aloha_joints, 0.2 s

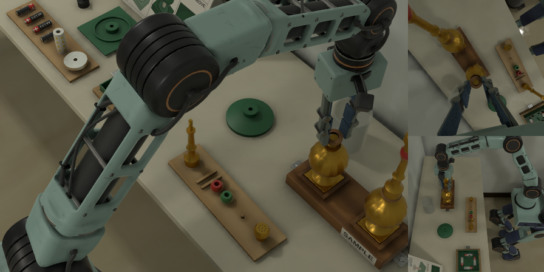R joints 11 29 12 83 -6 69 -73, 569 -26 185, 0 0 -100, -97 26 0, 32. Torso joints 243. Base. Camera -34 -475 1087, 36 50 -79, 81 -58 0
[0.192, 0.502, 0.208, 1.444, -0.109, 1.207, -1.282, 0.23, 0.243, 0.000, 0.000, 0.000]

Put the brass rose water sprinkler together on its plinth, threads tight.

[0.191, 0.506, 0.208, 1.454, -0.110, 1.194, -1.281, 0.19, 0.243, 0.000, 0.000, 0.000]
